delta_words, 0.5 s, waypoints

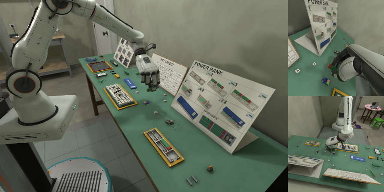R 32 436 852, 2 100 1, 46 0 -89, 12, tips 22 49 177, 34 83 178, 9 83 178, -15 61 80, -31 59 72. Base. Camera 557, -2 50 86, 100 3 0

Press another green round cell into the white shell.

R right 7 down 2 near 130 cw 41 tipleft 1 close 12t501512496i499496499m500494497r500501500l501500500
